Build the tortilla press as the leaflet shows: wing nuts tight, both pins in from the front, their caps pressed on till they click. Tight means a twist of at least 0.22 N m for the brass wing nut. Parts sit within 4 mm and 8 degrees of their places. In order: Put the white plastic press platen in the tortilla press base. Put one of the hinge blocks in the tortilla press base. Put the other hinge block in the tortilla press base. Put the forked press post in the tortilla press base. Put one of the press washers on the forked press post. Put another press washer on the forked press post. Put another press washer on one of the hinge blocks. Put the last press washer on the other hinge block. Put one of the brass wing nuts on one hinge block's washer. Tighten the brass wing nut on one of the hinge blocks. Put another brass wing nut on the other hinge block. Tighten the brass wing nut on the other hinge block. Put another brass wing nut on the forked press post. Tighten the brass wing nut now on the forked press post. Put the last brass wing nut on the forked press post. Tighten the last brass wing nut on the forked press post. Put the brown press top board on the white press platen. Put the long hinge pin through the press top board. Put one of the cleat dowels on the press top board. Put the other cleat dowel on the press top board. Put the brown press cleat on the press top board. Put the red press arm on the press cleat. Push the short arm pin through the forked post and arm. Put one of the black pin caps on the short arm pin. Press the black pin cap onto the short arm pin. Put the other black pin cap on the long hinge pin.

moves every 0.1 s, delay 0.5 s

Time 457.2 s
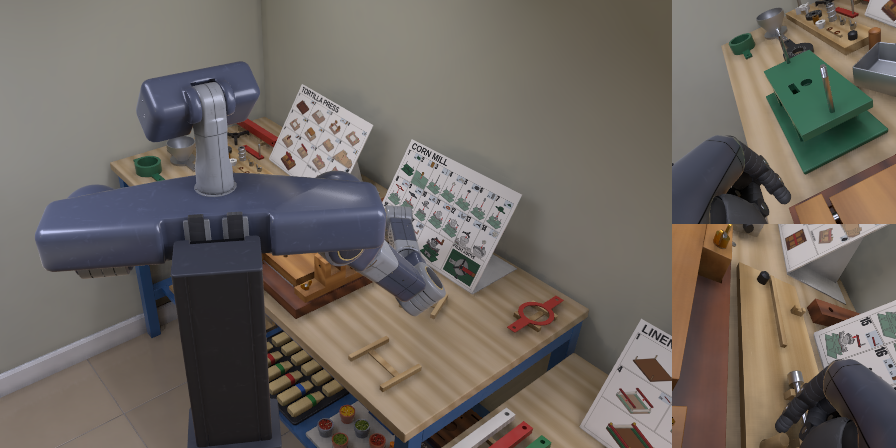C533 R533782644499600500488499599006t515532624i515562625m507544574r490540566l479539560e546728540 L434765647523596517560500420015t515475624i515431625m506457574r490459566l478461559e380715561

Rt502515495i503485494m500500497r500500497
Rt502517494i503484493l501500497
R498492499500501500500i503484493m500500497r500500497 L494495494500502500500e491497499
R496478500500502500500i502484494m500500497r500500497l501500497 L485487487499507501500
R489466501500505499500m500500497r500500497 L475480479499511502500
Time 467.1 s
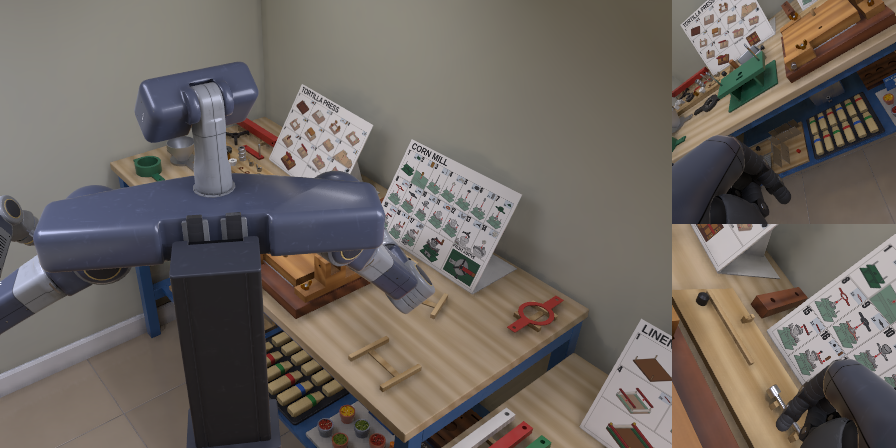C533 R526767640501600501539499592011t514528624i515566626m507543574r490540566l479539559e542730540 L347739571500600500440500420016t515475624i515431625m506457574r490459566l478461559e332704476

hold
R500499499
R501500499
R501509500e501499500
R501518500
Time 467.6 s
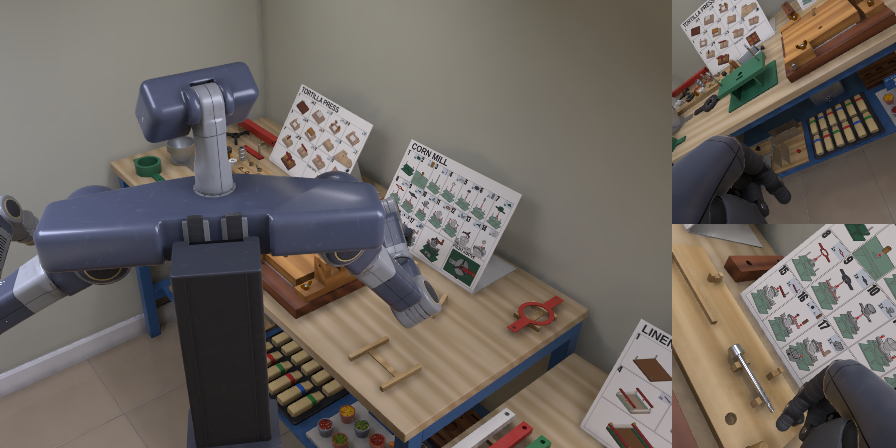C533 R540773636500600500539500592011t514528624i515566626m507543574r490540566l479539559e543732534 L347739571500600500440500420016t515475624i515431625m506457574r490459566l478461559e332704476

R501519500
R500516499
R500509499
R500503499
hold
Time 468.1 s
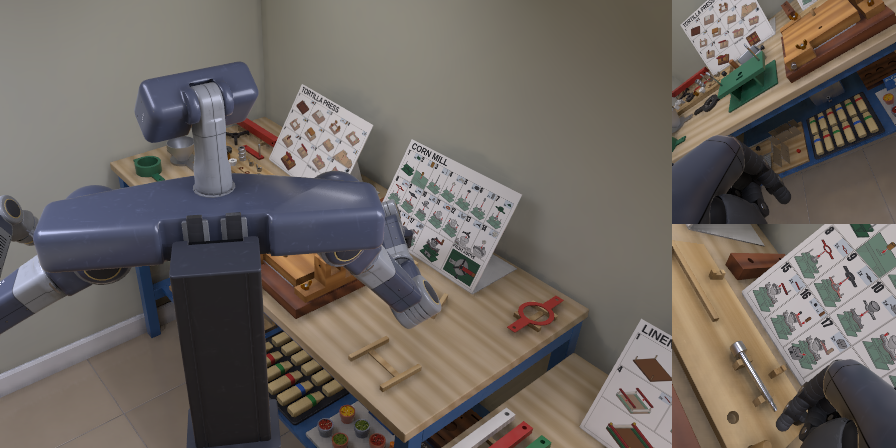C533 R540777636500600500539500592011t514528624i515566626m507543574r490540566l479539559e543732534 L347739571500600500440500420016t515475624i515431625m506457574r490459566l478461559e332704476

hold
Rt501504500i501494500
hold
Ri501494500
Rt500503501i501494500
Rt500503501i501494500
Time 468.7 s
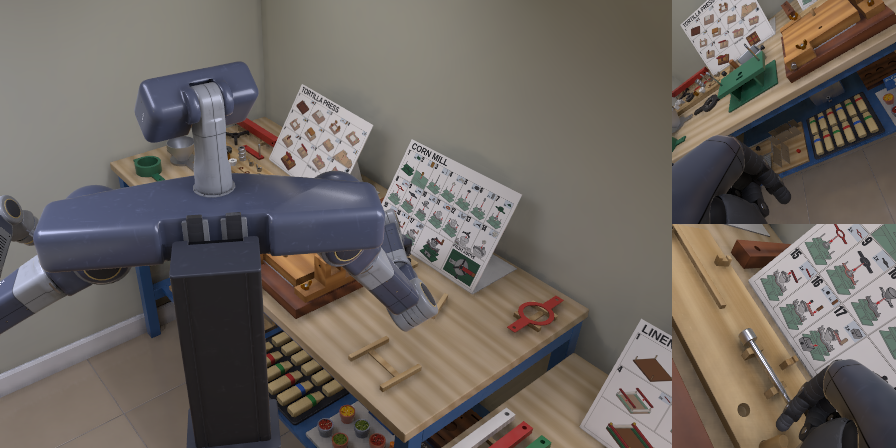C533 R540782636500600500539500592011t514528624i515566626m507543574r490540566l479539559e542733534 L347739571500600500440500420016t515475624i515431625m506457574r490459566l478461559e332704476

Rt500504500i501494500
Rt500504499i500496499
Rt501510496i501490496m500500498r500500498l500500499
R500500499t501516494i502484493m500500497r500500497l500500497
Rt502518493i503483492m500500497l501500497
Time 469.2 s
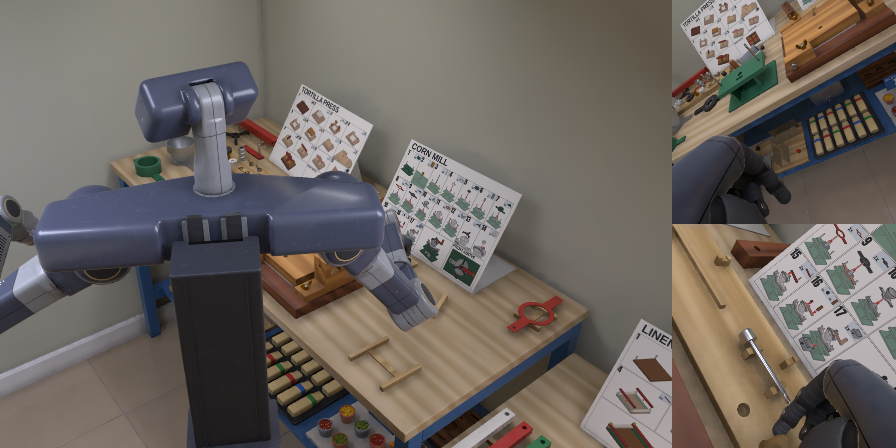C533 R540782636500600500539500592003t515533625i516557626m507543574r490540566l479539559e542733534 L347739571500600500440500420016t515475624i515431625m506457574r490459566l478461559e332704476

R499493499t502518494i503483493m500500497r500500497
R498480499m500500497r500500497l501501498
R492469499m500500497l500500498
R483462499m500500497r500500497l500500498e506492510
R472462499m500500497l500500498e504491514
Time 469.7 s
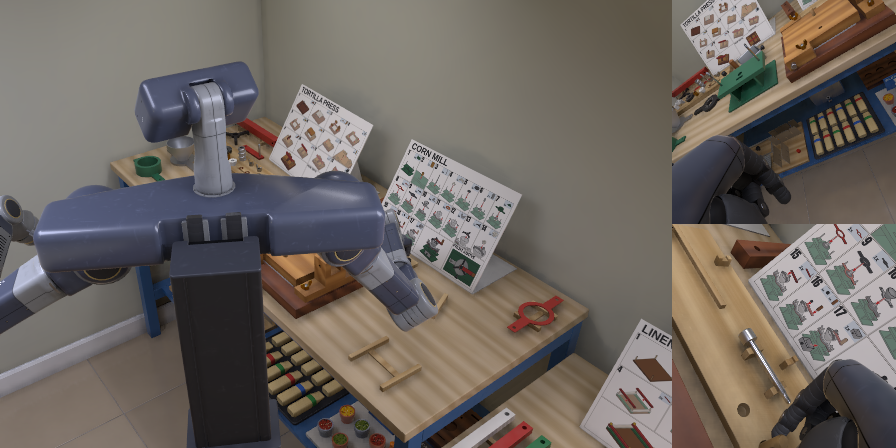C533 R540782636500600500539500592000t515534624i516555625m507543571r490540564l479539557e542733534 L347739571500600500440500420016t515475624i515431625m506457574r490459566l478461559e332704476

R464467499m500500497r499500497l500501498e500493518
R459474500e496494521
R455479500m500500497r500501498l500501498e492495523
R453484499e489495524
R452488499
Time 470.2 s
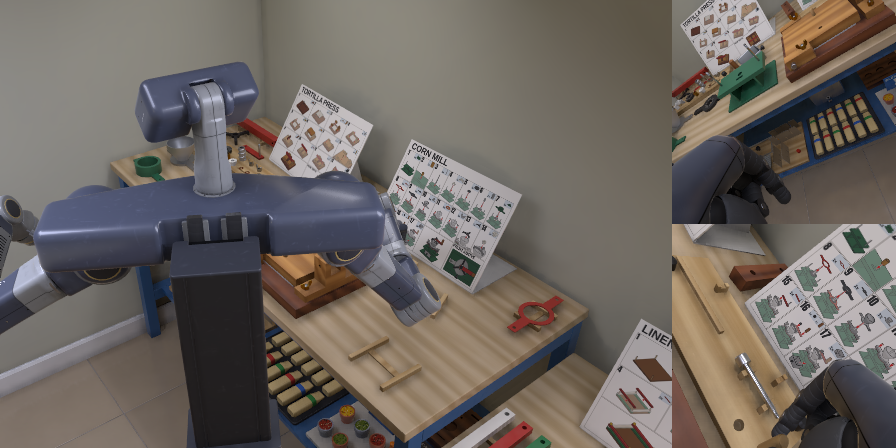C533 R532766636500600500539500592000t515535624i516556626m507543567r491540560l479539554e544730537 L347739570500600500440500420016t515475624i515431625m506457574r490459566l478461559e332704476

R452493499m500501499r499501499l500501499
R451496499
R451500500e479494524
R451503500r500502499e478494524
R453508499e476496521
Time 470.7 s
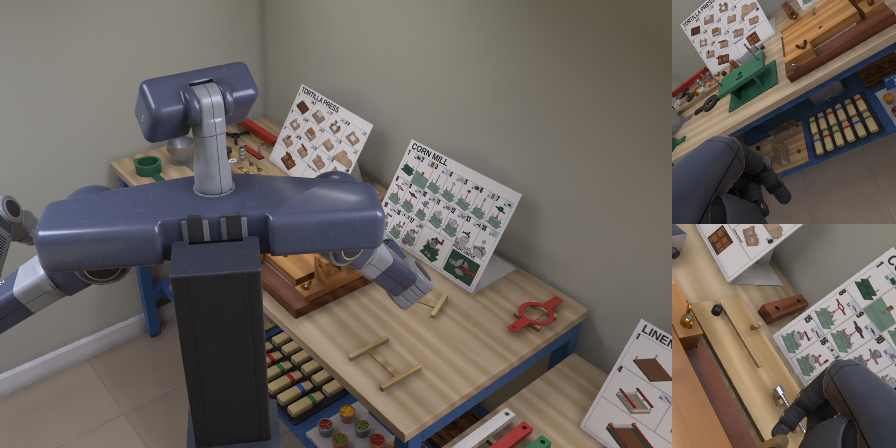C533 R507756636500600500539500592000t515535624i516556626m507544564r491541557l479541552e539728549 L347739571500600500440500420016t515475624i515431625m506457574r490459566l478461559e332704476

R454513499500499500500
R462516499
R474517499
R486512499
R495505499
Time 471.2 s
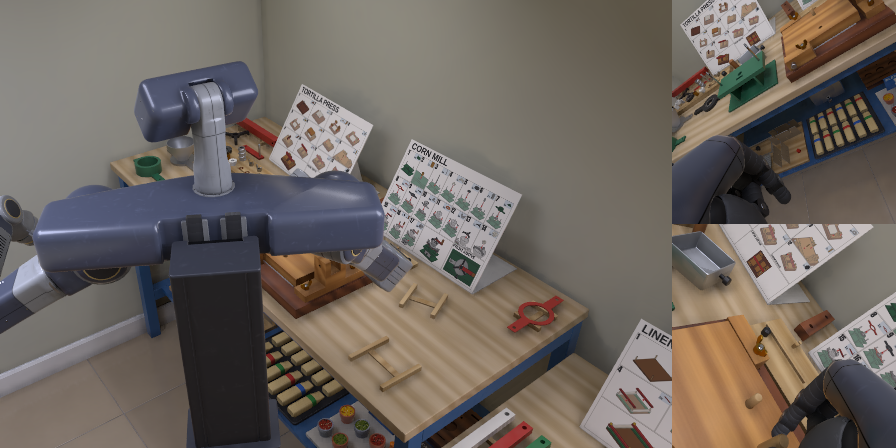C533 R480757637500600500539500592001t515535624i516556626m507545563r490543556l478542551e527726561 L346740571500600500440500420016t515475624i515431625m506457574r490459566l478461559e332704476

hold
hold
hold
hold
R501500499
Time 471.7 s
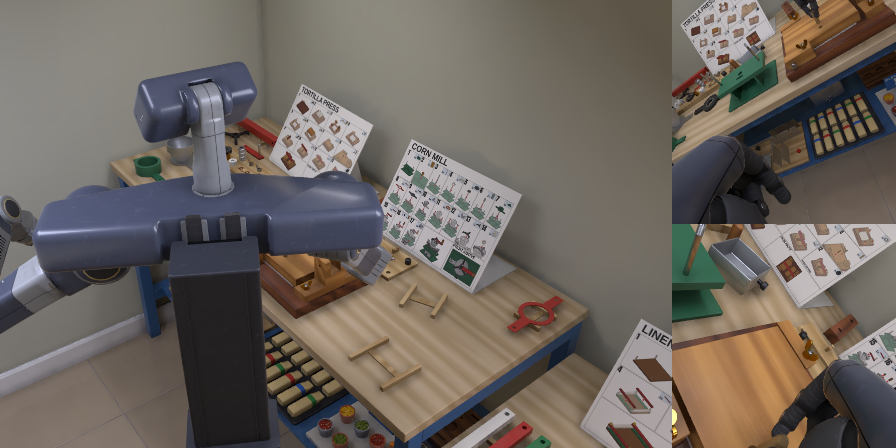C533 R467763637500600500539500592001t515535624i516556626m507545563r490543556l478542551e519727565 L346740571500600500440500420016t515475624i515431625m506457574r490459566l478461559e332704476

R501502499501500500500
R502504499503500500500
R502505499503500500500
R501504499
R501503499
R501503499
hold
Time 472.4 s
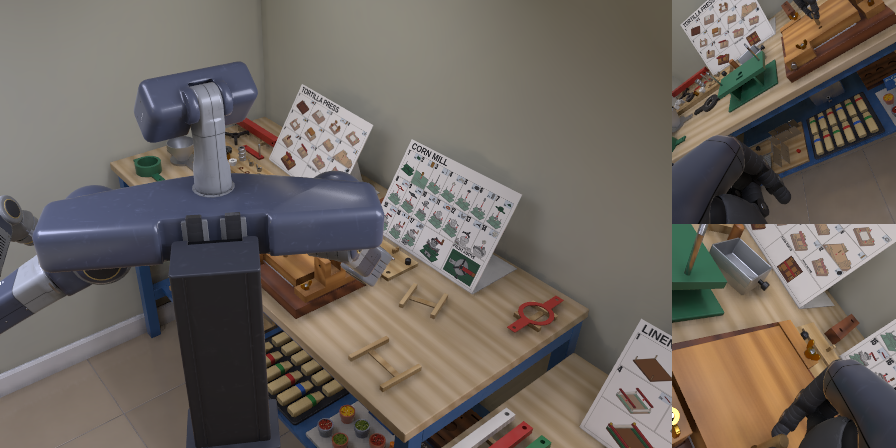C533 R467765637500600502538498592001t515535624i516556626m507545563r490543556l478542551e519728564 L346740571500600500440500420016t515475624i515431625m506457574r490459566l478461559e332704476

R501502499
R501502500
R501503499
R501503499
R502504499
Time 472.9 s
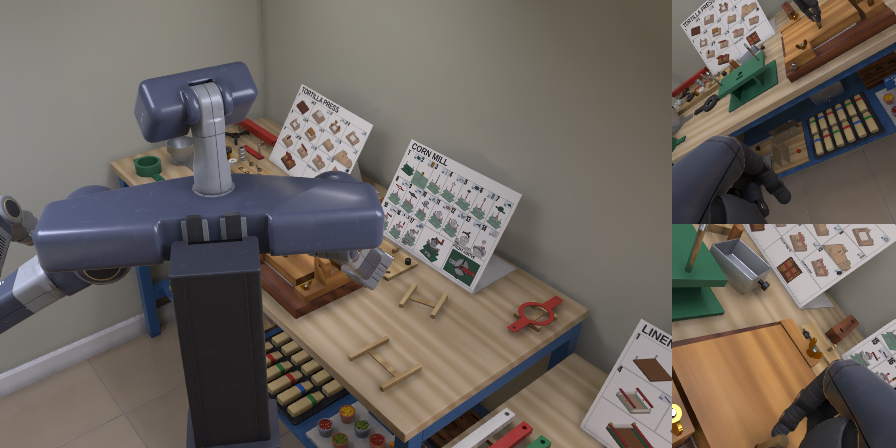C533 R467767637500600503538497592001t515535624i516556626m507545563r490543556l478542551e519728563 L346740571500600500440500420016t515475624i515431625m506457574r490459566l478461559e332704476

R501504499
R501505499
R501505499
R501505499
R501505499e501498501
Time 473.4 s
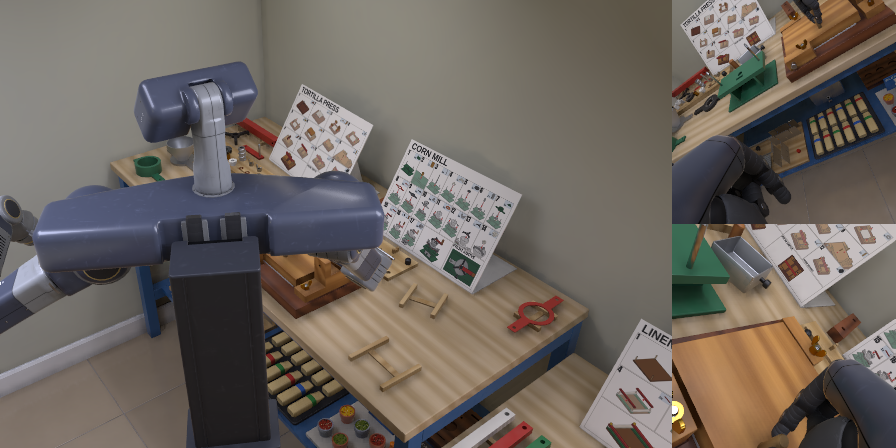C533 R467768637500600503538497592001t515535624i516556626m507545563r490543556l478542551e519729562 L346740571500600500440500420016t515475624i515431625m506457574r490459566l478461559e332704476

hold
hold
hold
R501500500
hold
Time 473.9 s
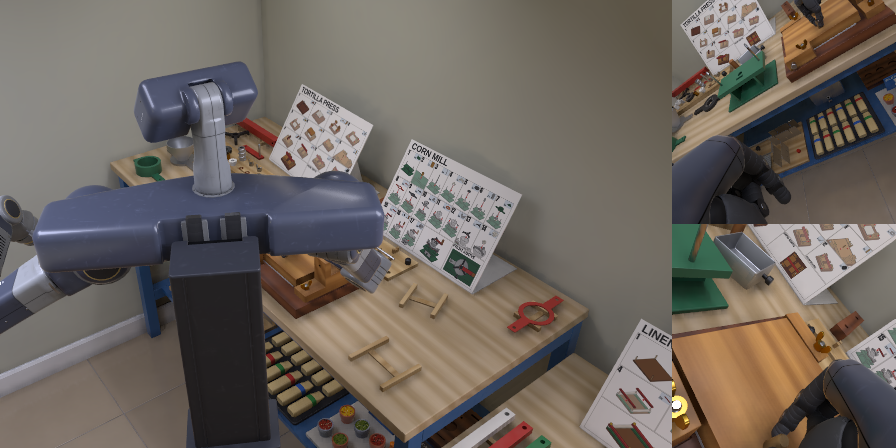C533 R467771637500600503538497592000t515535624i516556625m507545563r490543556l478542551e519729562 L346739570500600500440500420016t515475624i515431625m506457574r490459566l478461559e332704476

hold
hold
hold
hold
R502500499t501509498i501491497
Rt501500500i500499500
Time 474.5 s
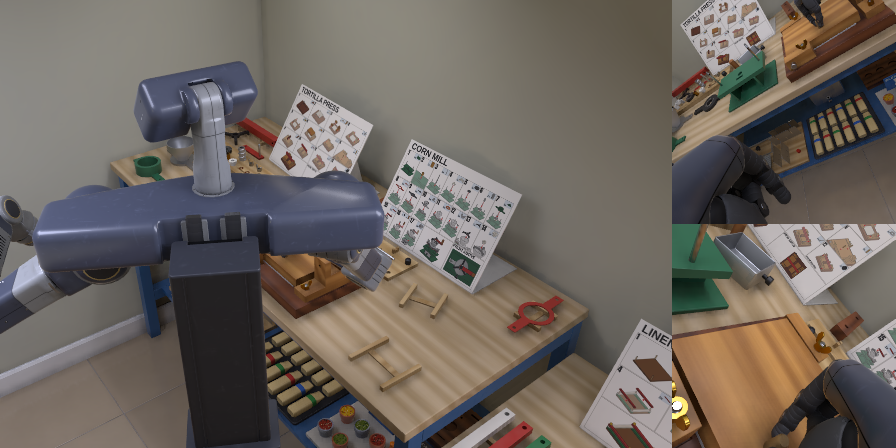C533 R467771637500600503538497592001t515535624i516556625m507545563r490543556l478542551e519729562 L346740570500600500440500420016t515475624i515431625m506457574r490459566l478461559e332704476

Rt500499500i500502500
Rt500497500i500503500
Rt500497500i500504500
R501499499t500494500i499508500m500500502r500499502l500499501
Rt500496500m500497504r500497503l501497503
Rt500499500m500499507r500499505l501498505
Rm500500504r500499503
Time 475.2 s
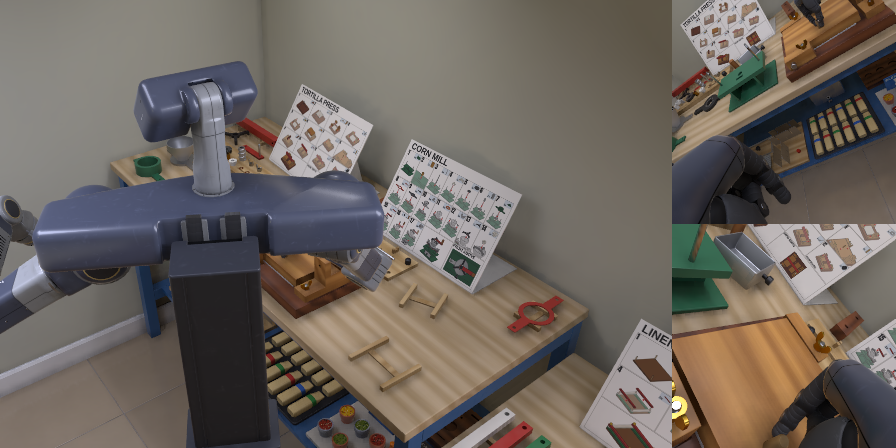C533 R467771637500600503538497592004t515532624i516558626m507545563r490543556l478542551e519729562 L346740571500600500440500420016t515475624i515431625m506457574r490459566l478461559e332704476

Rm500500503r500501505l500500502
Rm499500502r500499505l500500503
R501499499
R501498499m500500502r500499503l500500503
Rm500500502
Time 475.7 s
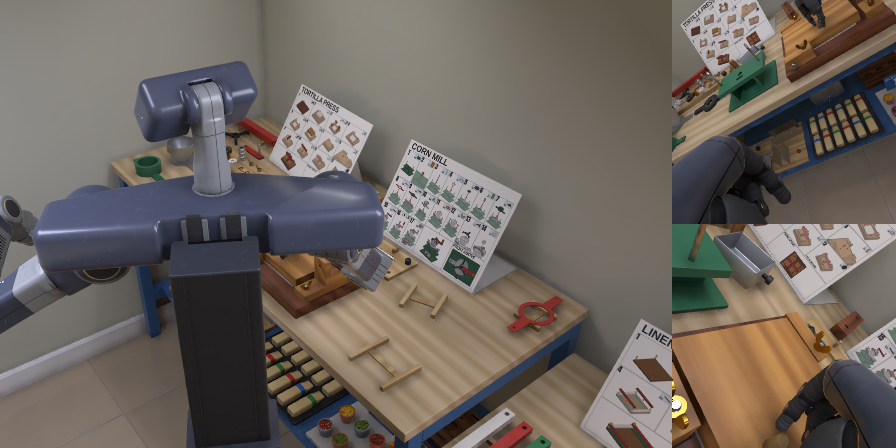C533 R467771637500600503538497592011t515528624i515566626m507543569r490541560l479539555e519729562 L346740571500600500440500420016t515475624i515431625m506457574r490459566l478461559e332704476

R501494499m500500502
R501486499m500500502
R501481500
R501481499m500501502
R501487499
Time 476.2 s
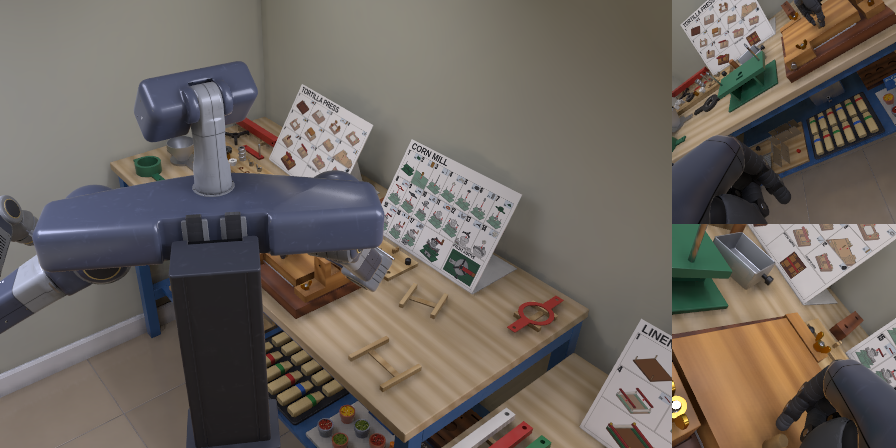C533 R467770637500600503538497592011t515529624i515566626m506543571r490540566l478539559e519729562 L346740571500600500440500420016t515475624i515431625m506457574r490459566l478461559e332704476

R501494499
hold
hold
hold
hold
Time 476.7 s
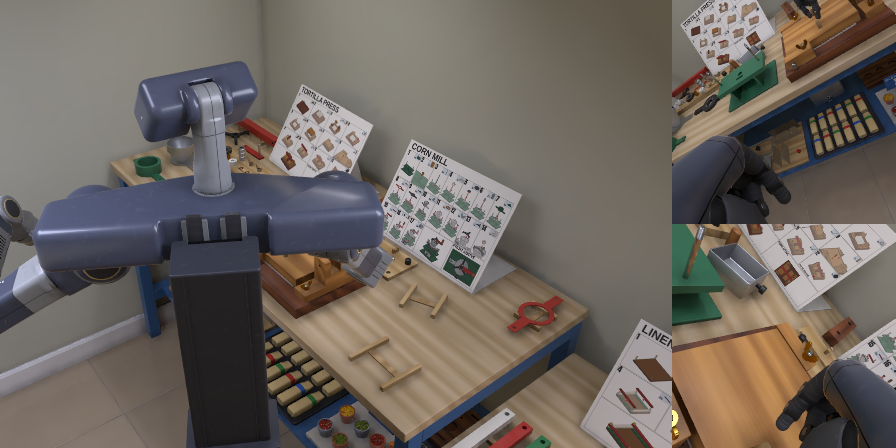C533 R467763637500600503538497592011t515529624i515566626m506543574r490540566l478539559e520727564 L346740571500600500440500420016t515475624i515431625m506457574r490459566l478461559e332704476

hold
R502500499
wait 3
Lt500501501i500498501
Lt500509502i501493502m499499511
Lt500522501i503478502m498490531
Lt501528500i504475500m498463547
Lt501528497i505479499m498442539
Li506486498m502447519
Lt500510498i505490498
Li503493498m502489499
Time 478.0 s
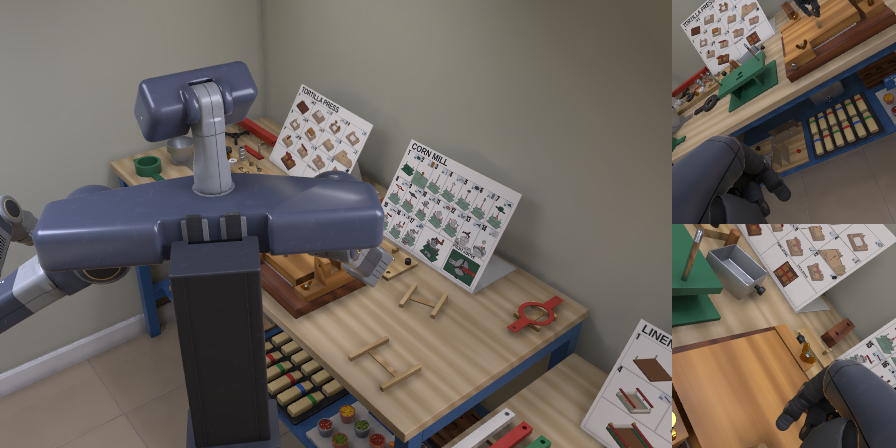C533 R468762637500600503538497592011t515529624i515566626m506543574r490540566l478539559e520727564 L346740571500600500440500420029t515483626i516422627m506456587r490459566l478461559e332704476

hold
Lt500499500i500501500m500501500
R506494497500497500500 L495499503502500502500t500491501i500510501m500510500
R512487492500492500500 L487499509504499505500t500484501i500512501m500512500
R519482487500487500500 L478499516506498509500t500485501i500512500m500512500
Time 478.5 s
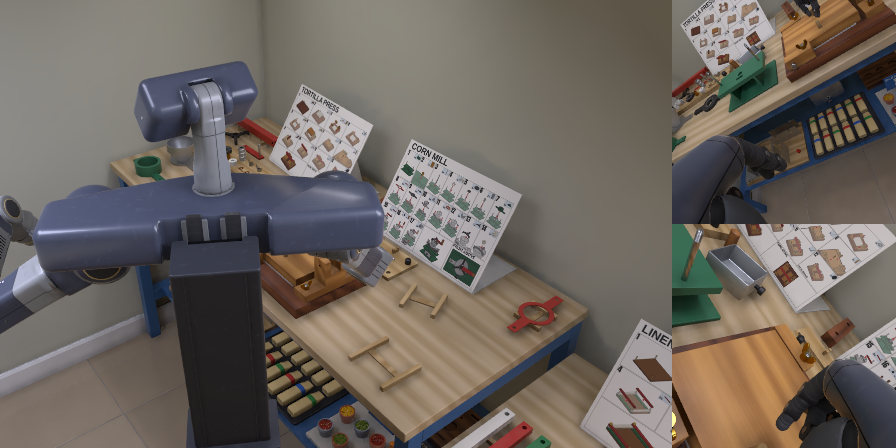C533 R468762637500600503538497592011t515529624i515566626m506543574r490540566l478539559e520727564 L346740571500600500440500420096t515512623i524396625m506395625r490459566l478461559e332704476

R525478484500483500500e531500482 L471499521508497512500t500487500i500511500m500512500
R528477482500482500500 L467499524509497513500t500494500i500509500m500511500
R530478481499481500500 L466500525509497514500t500494500i500504500m500505500e496498510
R530481480499481500500 L465500525509497514500t500497500i500499500m501500500
R531483479499481500500 L465500524509497514500t500491500i500502500m500502500r500500499l500500499
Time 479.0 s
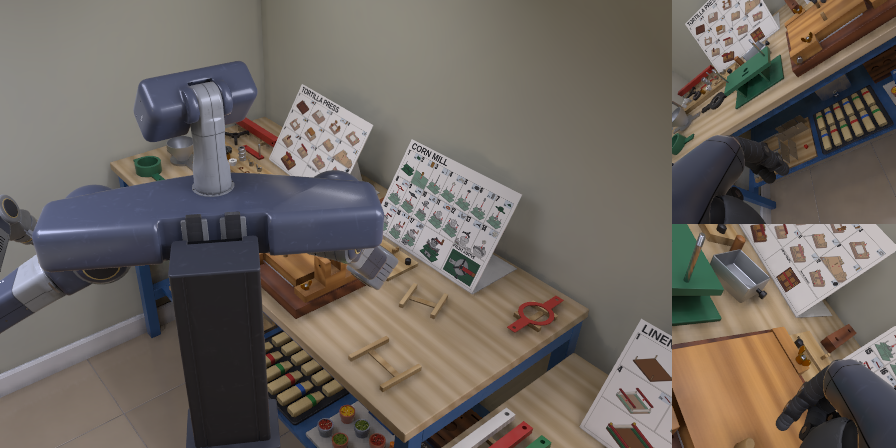C533 R472758634500600503528497596011t515529624i515566626m506543574r490540566l478539559e525728560 L340740575493600505441500419077t515498624i524407626m506406625r490459566l479461559e331704478

R532486478499481500500 L466500524509497514500t499500500i500500499m500501500r500501500l501500500
R533487479499481500500e525495470 L467500524509497514500t500494500i500504500m500504500r500500499
R533489479499481500500e523493471 L471500521508497512500t500503500i500501500m500501500r500500501l500500501
R534491478499481500500e519494470 L478501516506498509500
R534493478500481500500e516494471 L487500509504499506500
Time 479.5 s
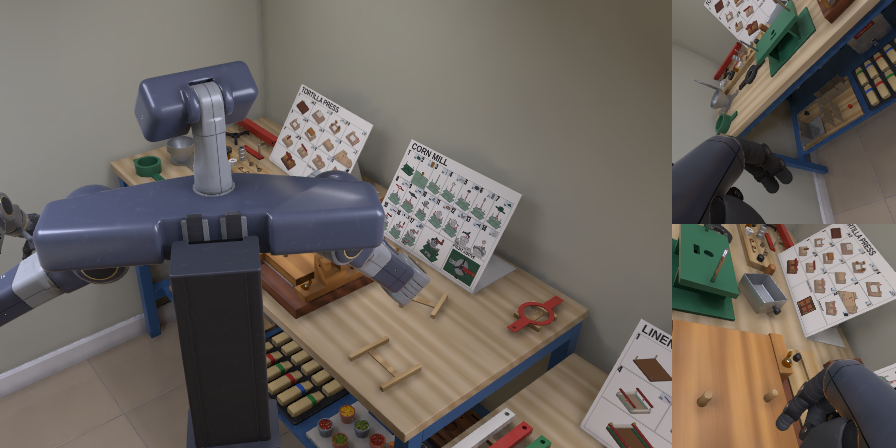C533 R488747624499600502493498600011t515529624i515566626m506543574r490540566l478539559e542728546 L320740589468593520446499416060t515489624i524414626m507414625r490459566l478461559e330704484

R534494478500481500500
R534495477499481499500 L500499499
R534497477499481499500
R534498478499481500500
R534499478499481500500
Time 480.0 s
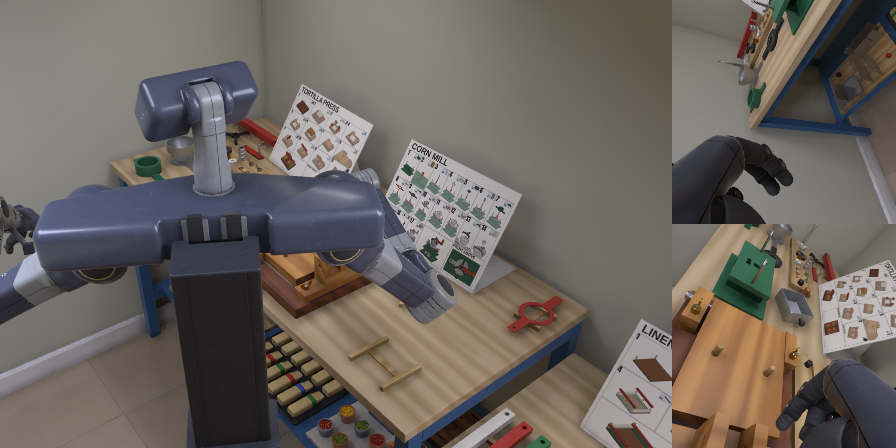C533 R505741612499600502458498591011t515529624i515566626m506543574r490540566l478539559e553726528 L306740600451582529449500414057t515489624i524417625m506417625r490460566l478461560e329706489

R530499481499484499500
R523500485500487499500
R514500490500492500500
R506500495
hold
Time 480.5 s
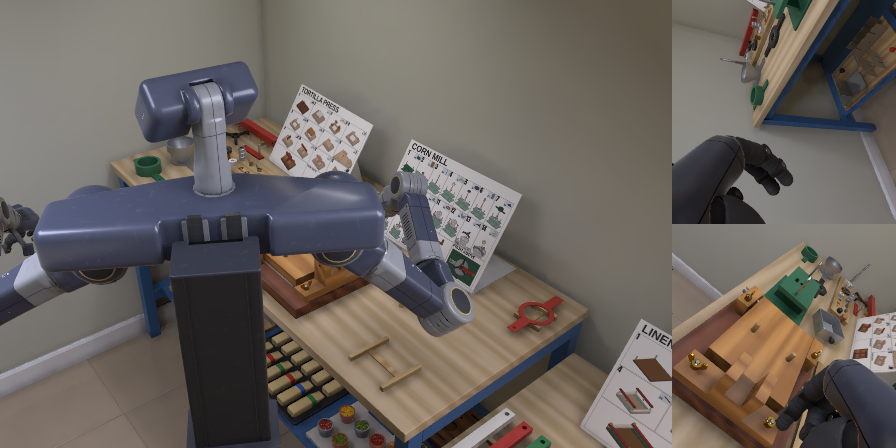C533 R524740600499600501429499570011t515529624i515566626m506543574r490540566l478539559e558722516 L305740600450582529449500414057t515489624i524417625m506417625r490460566l478461560e329706489

hold
hold
hold
hold
R499500498
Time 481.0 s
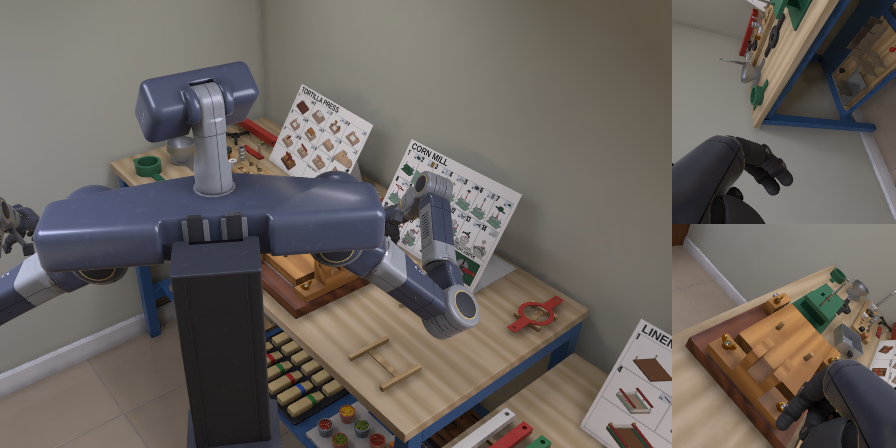C533 R530740596500600501421499561011t515529624i515566626m506543574r490540566l478539559e559721513 L305740600451582529449500414057t515489624i524417625m506417625r490460566l478461560e329706489

hold
R500500499
hold
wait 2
B500502497
B501505491
